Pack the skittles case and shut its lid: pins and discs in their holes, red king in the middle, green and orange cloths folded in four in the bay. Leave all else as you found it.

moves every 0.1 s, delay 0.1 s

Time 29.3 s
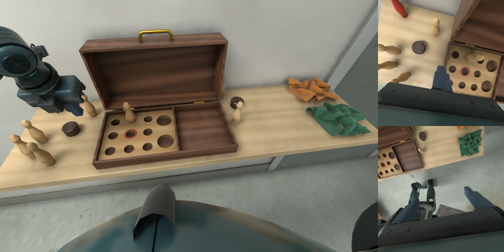C548 R576500316501600501599499514110e601476252 L423586338495594534599500514000e377551265 E492548

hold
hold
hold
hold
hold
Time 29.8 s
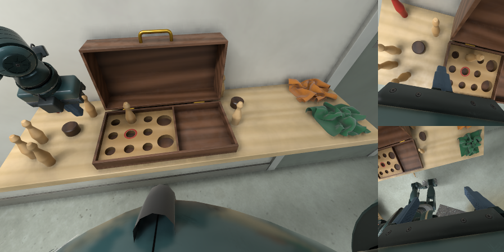C548 R576500316501600501599499514110e601476252 L423586338495594534599500514000e377551265 E492548

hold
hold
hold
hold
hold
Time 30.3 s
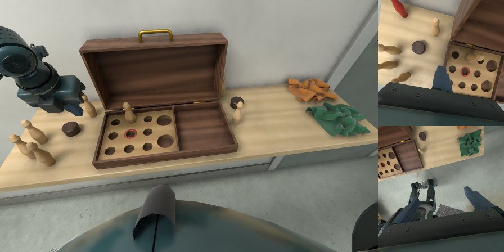C548 R576500316501600501599499514110e601476252 L423586338495594534599500514000e377551265 E492548

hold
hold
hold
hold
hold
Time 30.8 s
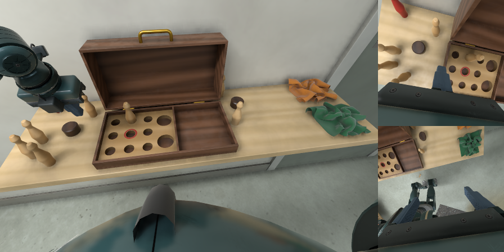C548 R576500316501600501599499514110e601476252 L423586338495594534599500514000e377551265 E492548

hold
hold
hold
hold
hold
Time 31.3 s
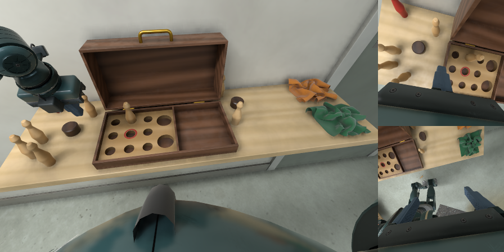C548 R576500316501600501599499514110e601476252 L423586338495594534599500514000e377551265 E492548

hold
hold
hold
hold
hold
